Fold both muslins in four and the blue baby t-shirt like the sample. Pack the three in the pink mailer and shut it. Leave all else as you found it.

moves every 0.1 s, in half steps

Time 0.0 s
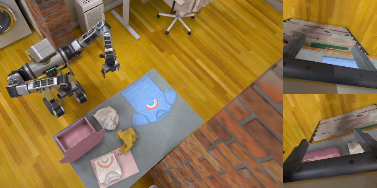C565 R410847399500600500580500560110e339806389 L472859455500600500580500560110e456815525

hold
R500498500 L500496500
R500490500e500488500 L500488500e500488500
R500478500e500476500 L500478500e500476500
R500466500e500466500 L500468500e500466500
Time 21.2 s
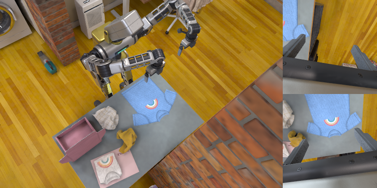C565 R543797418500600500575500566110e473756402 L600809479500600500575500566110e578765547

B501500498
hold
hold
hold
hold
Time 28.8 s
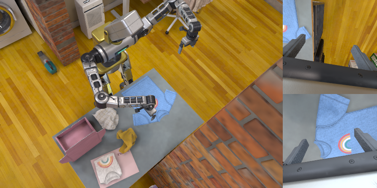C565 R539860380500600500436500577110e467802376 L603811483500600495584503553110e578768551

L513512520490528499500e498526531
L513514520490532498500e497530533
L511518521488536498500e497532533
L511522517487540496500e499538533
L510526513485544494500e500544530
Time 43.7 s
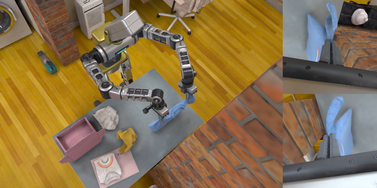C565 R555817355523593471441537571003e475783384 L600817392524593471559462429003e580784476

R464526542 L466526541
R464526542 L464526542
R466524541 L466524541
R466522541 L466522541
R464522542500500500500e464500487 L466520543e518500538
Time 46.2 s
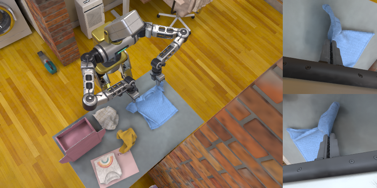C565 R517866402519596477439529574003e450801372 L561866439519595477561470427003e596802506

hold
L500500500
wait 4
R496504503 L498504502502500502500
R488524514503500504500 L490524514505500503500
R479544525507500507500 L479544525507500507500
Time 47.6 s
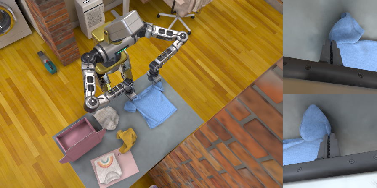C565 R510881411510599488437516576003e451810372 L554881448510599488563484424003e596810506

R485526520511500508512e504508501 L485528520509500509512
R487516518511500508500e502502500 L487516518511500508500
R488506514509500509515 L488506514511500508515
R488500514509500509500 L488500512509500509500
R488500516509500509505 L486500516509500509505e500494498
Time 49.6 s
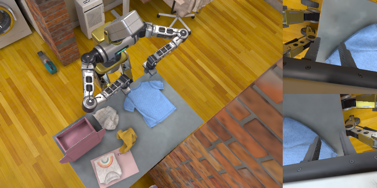C565 R498876423499600503441497581044e448809371 L544876465497600502568504427044e597809512

R567480450493530491500e510480499 L523486491493474497500
R568482452493530491500 L521488491493472495500
R566484454493528491500 L521488493493472497500
R564484456493528491500 L521490493493472497500
R565486460492528489500 L521490491493474497500
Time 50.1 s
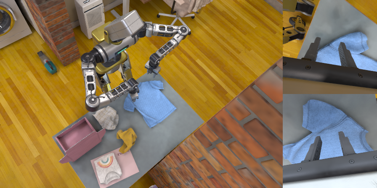C565 R516871410507600496465506594041e453806372 L549873463501600496585497447044e598807517

R565488462492530489497 L521492491493474497500
R564490466493530491500 L521492491493472497500
R562492469495528491500e534490509 L521494491493472495497
R561492473494528489500e536492511 L519494491493474495500e499492506
R559494475493528491500 L517496491493474497500e498492502
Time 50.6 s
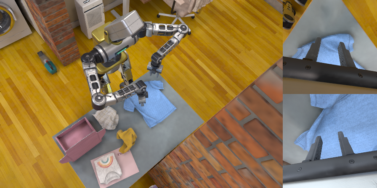C565 R533869401513598487493514599038e462805374 L555871460506599490595491470041e598806520

R558496479493528491500 L517498489493474497500
R556498482493528491497 L519500489493474497500
R555500486496528488500 L519500489494474499500
R555502488500526488500 L519500489494472501500
R555502490500524488500 L517500489492472501500
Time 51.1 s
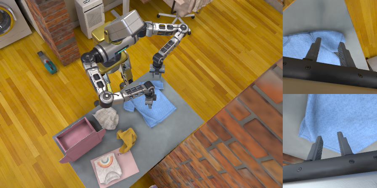C565 R549869397517596480520517597035e473806378 L560871457510599487599489496041e598807522

R557502491500524488500 L517502491492474501500
R558504493500526488500 L517504491492474501500
R556508496500526488500 L515504490492474503500
R556508498500524488500 L515504490492474503500
R559508499500524488500 L517506489492474501500
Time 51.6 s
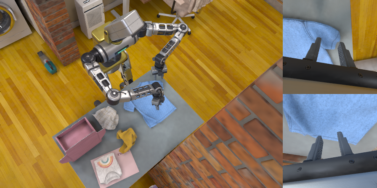C565 R564870395522594475544513589035e483809385 L564872455512598482597492522041e597808524

R559510503500524488500 L515508490492474501500
R557512506500524488497 L515508490492474501500
R557514506500526488500 L515508490492474501500
R558516510500526488500 L515508490492474503500
R556516512500524488500 L515510490492472503500e500502498
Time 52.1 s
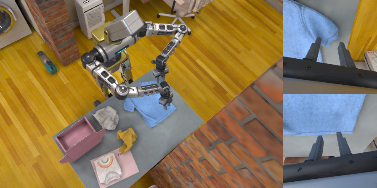C565 R580874397526592470565507575032e495814396 L568874452515597479589496546041e597810525

R555518516500524488500e545510558 L515512490492472501500
R555520518500524488500 L512512488492474501500
R553518518500522488500 L511514490494476501500
R532512511501514492500 L507508493496486501500
R511504504
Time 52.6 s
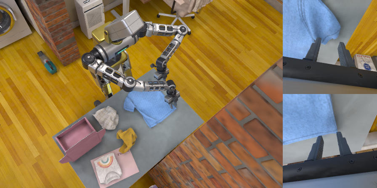C565 R592878401528590466578500562032e506817412 L571877450519595477578500562041e597812523

hold
L500500500500500500500
R500502500 L500502502
R502510498 L500512500
R502520498 L500524500
R504524497 L500528500
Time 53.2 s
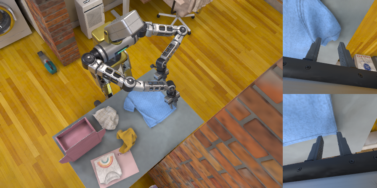C565 R592880401528590466578499563032e506819413 L571880449519595477578500563041e597813523

R504524497 L498528500
R504524497 L498528498
R504522497 L500528498
R502512498 L500518500
hold
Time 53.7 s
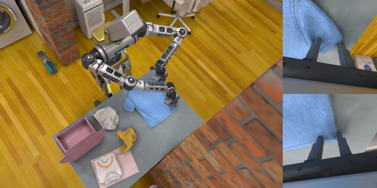C565 R593885400528590466578500563032e507822417 L571886449519595476578500562041e597816522

hold
R500506498500502500493 L498506498502500500492
R497506496500502500490 L495504497502500500490
R497506496 L495506497502500500490
R495506497500500502492 L495506497500500502490
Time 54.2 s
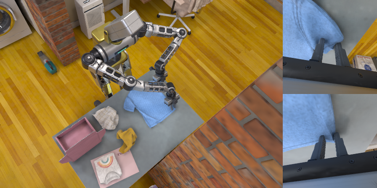C565 R593885400528589465578500562015e507822417 L570886448519595476578500562021e597817521

R495506495 L493506497
R495506495502500500496 L493504497502500500492
R493506495502500500500 L491504495
R493506493500500502497 L493506495500500500496
R493506493 L493506495
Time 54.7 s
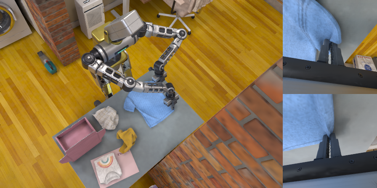C565 R592885399528589465578500563006e506822414 L568886447519595476578500563007e597817519

R495506493500500500495 L493504495500500502495
R493506493 L491506495
R493506493 L493506495
hold
R495506495 L495504497
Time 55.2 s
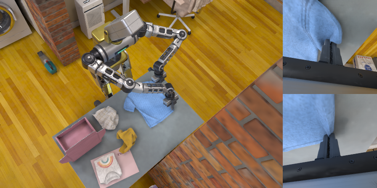C565 R591885399529589465578499563003e505822412 L568886447519595477578500563003e597817518

hold
hold
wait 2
R495494493506502499500 L493484497e501486492
R495482493514502496500 L489462494
R495474493515500494500 L486452488
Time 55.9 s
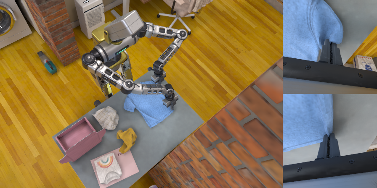C565 R590884398530590469578495562003e503821409 L566882446518595476578501562003e597815516

R493476497517498491500 L482456485
R491480493518498487500e466492448 L470460476
R486484488522500483500e455496440 L460462465
R482486485525498480500 L452470461
R482490485525498480500 L452480461
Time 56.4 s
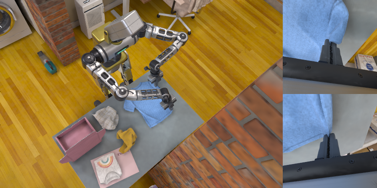C565 R587878395542590487575473560003e493820395 L557871439518596477578500562003e596811504

R484496486522498483500 L456492464
R486502488518498485500 L463504469
R488504490518498485500 L468512474
R489508492516498485500 L470516476
R489508492516498484500 L472520478e485508464
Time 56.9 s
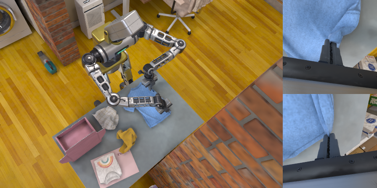C565 R583878392555583503569452555003e481826386 L547872430518596477578500563003e592813490

R489508492518498483500 L475522479e480506462
R491508491518496485500 L475522479
R491508491516496487500 L477526481
R491510491517496489500 L479530483
R493510493517496489500 L482530485
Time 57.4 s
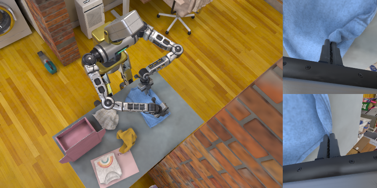C565 R580881390565574517560436548003e473833384 L540879425518596477578500563003e587817482

R495506497509498493500 L489518492
L496506499
hold
hold
hold
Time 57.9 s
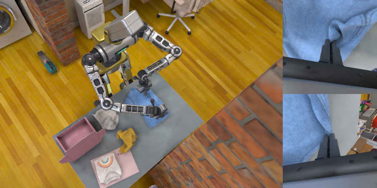C565 R580881389567571521557432546003e471835384 L539881424518595476578501563003e586819480

R500502500500500500510 L500500498507500493500
R500502500500500500506 L498502498512500484500
L495502497513500482500
R498502498502500500504 L495502497513500482500
L495500495515500482500
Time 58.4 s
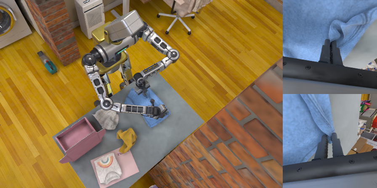C565 R580882389567571521557432545012e471835384 L538882423531594487577483562003e580818472

R498502498500500500505 L493500493514500484510
R495498495 L491500491512500486509
R491494493500500500504 L489500492510500488511
R486490490 L484498488508500489500
R482486485498500500500 L482498485507500491509
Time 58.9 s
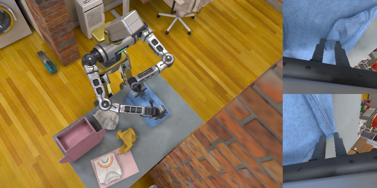C565 R577881388567571521557432546020e469835383 L535882421543590496574468559027e571817462

R472480478495500507500 L477496481
R463476471490500514504 L473496480502500498503
R455470466488500516500e474460476 L475494479e472492478
R446468462488500516500e468458474 L479490483
R441470458488500516500e462462477 L488486488497500505500
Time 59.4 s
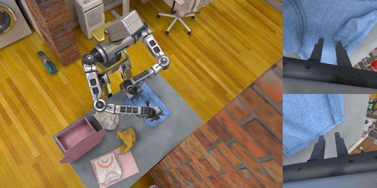C565 R565873379558580514565444551024e462827377 L529880416544590497573466559030e563816456

R442476460488498516505 L495484493493500509500
R440478462488498516500 L499480494492500511500
R434478463488500516500 L501476492489500510500
R430480462488500516500 L503474491491500509500
R425480461488500516505 L503472491492500511503
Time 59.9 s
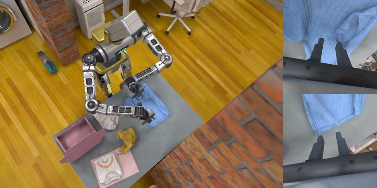C565 R547867368546589504572460557035e451819373 L529874414535593490576478561030e568814459

R421484461488500516500e448470490 L505468491492500511500
R426486462488500514500 L507466493493500509500
R454492476493500509500 L503478495495500505500
R485498494 L502494498498500502500
R500500500
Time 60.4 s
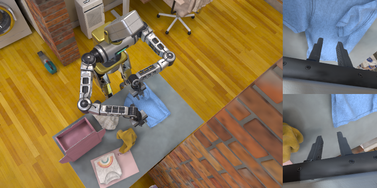C565 R534864362539592498575470559034e441815371 L530868412529595486577485562033e572812462

hold
hold
hold
R474500504495500505500 L510498497498500500500
R450500505491500509500 L521494493494500503500
R440500505491500509500 L527490492492500503500
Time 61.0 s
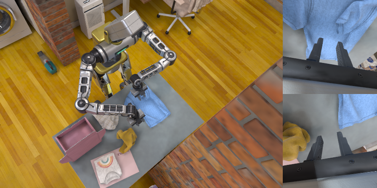C565 R528864363535594494576476561034e438814371 L533867411528594483577488562033e573812464

R438500507491500509504 L529492492492500503500
R427500515488500514500 L534494485491500505500
R416500523485500518500 L541494478489500506500
R422502532483500521500 L544494469489500506500
R437502538483500519500 L541498464489502506500
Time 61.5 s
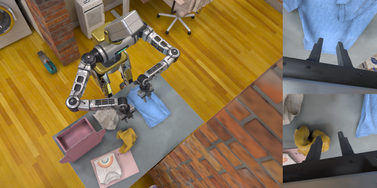C565 R508864369521596481578495563038e425812372 L543866405524594475578497563033e580812470

R457504549490500512500 L538502456490502503500e507498509
R468510559497500505500 L535506448494500499500
R479516566 L530510443495500497500
R490520566500500500500e512506498 L527516439495500497500
R499524561e519506495 L529518437495500497500
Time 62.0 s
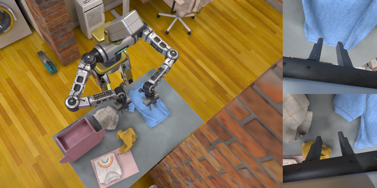C565 R502868385518596477578500563038e423812373 L552868390524592470578500563033e578813468

R504526552498500498500 L523522436495500497500
R508528543 L512526431
R513528534 L501530425
R518530528 L488534419
R518532524 L480536420
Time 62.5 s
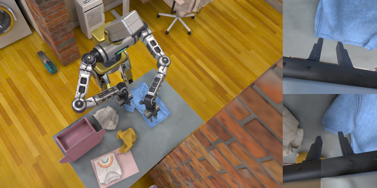C565 R505876395519595476578500562038e432817372 L553877370525592469578500563033e564818457

R512522514 L484524448
L491508481
hold
hold
R498510500 L500510498
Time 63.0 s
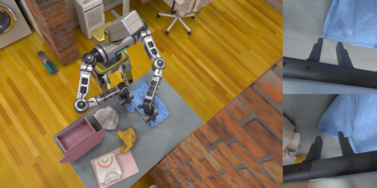C565 R506878396519595476578500563038e434818372 L551879366525591468578500562033e555820452

R498522500 L502520498
R496528503 L500524498
R496526503 L499522496
R498526502 L499522496
R498524502 L499522496
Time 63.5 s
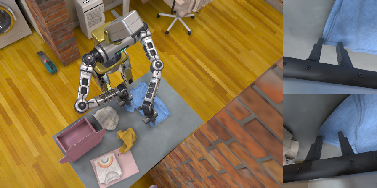C565 R505885397519595477578500563038e434822372 L551885365525591468578500562033e553823452

R498514500 L502514498
R498506500 L502504500500500500497
L502504500500500500496
R498506500502500502500
L500504498500500500503
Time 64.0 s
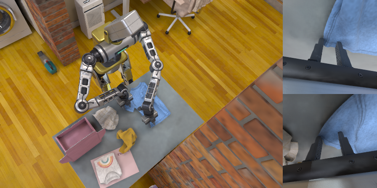C565 R505886397519595477578500563038e434823372 L551885365526591468578500562031e552823452

hold
hold
R500506502500500502494 L502504502500500502493
R503506504500500502490 L505504503500500502490e509492503
R505506505502500500493 L505504503e506496501
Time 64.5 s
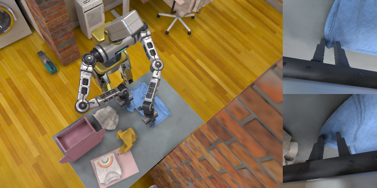C565 R506886397518595476578500563026e435823372 L552885365525591468578500562022e553823452

R507506505502500500490 L505504503500500500493e507500503
R507506505 L507504505
R507506507500500500493 L507506503500500500495
R507506507 L507506505
R507506507502500500496 L507506505502498500497
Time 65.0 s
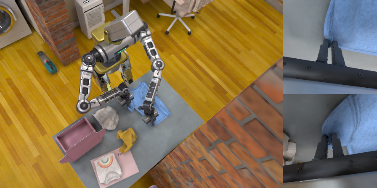C565 R507886398518595476578501562008e437823372 L552885366526591468578500562005e554822453

R509506507 L509506505
R509506507502500500495 L509506505500500500495
R507506507 L509506507
R507506507 L509506507
hold
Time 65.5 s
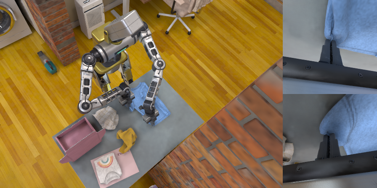C565 R508886399518595476578501562003e439824373 L553885366526591467578501562003e556822453

hold
hold
R507484505 L507492503501498508500
R511462508 L507480503498500514500
R516452512e521474495 L504474501496500517500
R521452517 L500476502494500517500
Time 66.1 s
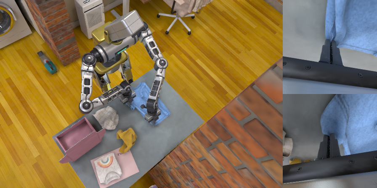C565 R511879401518595477578500562003e442821372 L554882367518592466578508562003e560822455

R532454528 L507480507491500522500
R546454536 L514484510488502526500
R555460544 L518488513486502528500
R557470546 L518490515486502528500
R551486541498500502500 L518496515485502524500
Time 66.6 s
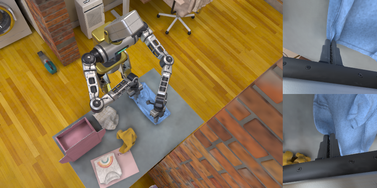C565 R523868411518596477578500562003e460817374 L558878370496590456574532559003e572824465

R544500536495498507500e573494526 L516502512487502520500
R537510533493498507500e567496528 L514506510489502520500
R535514529493500507500e561500531 L511506508491502520500
R532516528493500507500 L511506508489502520500
R530518528493500509500 L509508509489502520500
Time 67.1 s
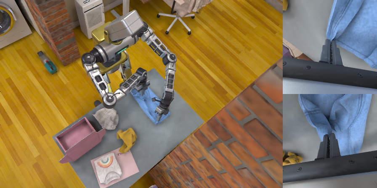C565 R533870420512595471578509562003e478817382 L561879373479582447567552553003e578830474

R530522526490500512500 L511508508491502520500
R530526526488500516500e562492547 L511508508491504520500
R528532524487500518500e565482555 L509510509491504520500
R525534521486500516500 L509510507492504517500
R516522512491498509500 L507506503496502511500
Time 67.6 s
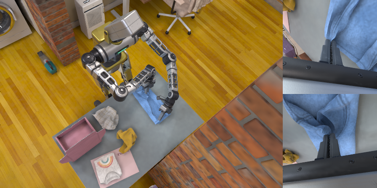C565 R541878426498592461575528560003e494816395 L564881375463572442558567547003e579837479

hold
R500500500500500500500
hold
R500500500
R498500500
R491502497498500502500e500492498 L503500504
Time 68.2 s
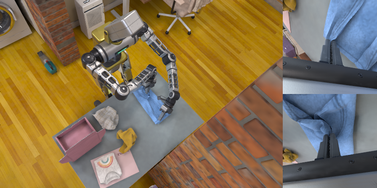C565 R542879427497591459575529560003e495816397 L564881375462572441557568546003e578837479

R485506494497500505500e502486500 L505502505
R481506495495500507500e502484500 L507502507
R481506495495500507500e505488503 L507502505
R481508495495500507500e502494502 L507502505
R481506495495500505500 L507502505
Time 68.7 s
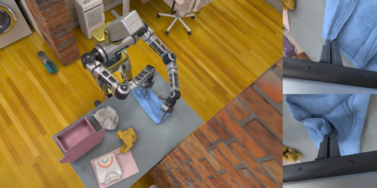C565 R537880426492589456573535559003e496813397 L566882376462572441557568546003e579838480

R487504496
hold
R500500500500500502500
hold
hold
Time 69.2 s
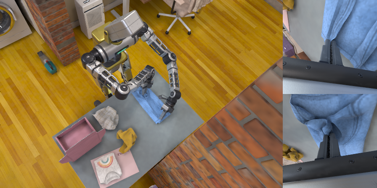C565 R535881425491589455572537558003e496813397 L567882377462572441557568546003e580838481

hold
R502500502500500500510 L500500500500500500510
R502500502500500500517 L500500502
R505500503 L503500504
R509498507500500500506 L507500505500500500508
R523496519 L514492512e512490510
